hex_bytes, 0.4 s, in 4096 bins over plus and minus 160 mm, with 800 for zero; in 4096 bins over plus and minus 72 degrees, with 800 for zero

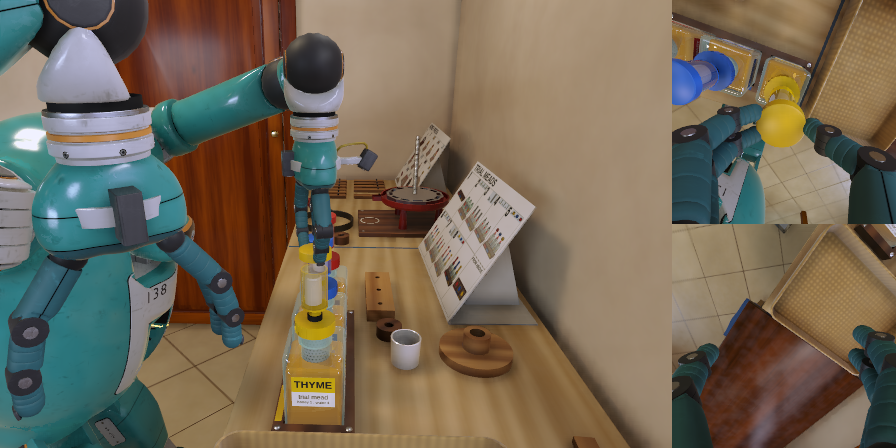R -144 206 293, 0 100 0, 79 0 61, 121, tips 0 -70 146, 12 69 147, -12 68 147. L -27 246 595, 0 100 0, 23 0 -97, 35, tips 0 25 145, 12 -27 146, -12 -27 146. Base. Camera 544, 0 34 94, 100 0 0

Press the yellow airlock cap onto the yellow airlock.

80080080080080080009B8008008008008008008008008007FC80280D800800800D72800800800800800800800800800800800800
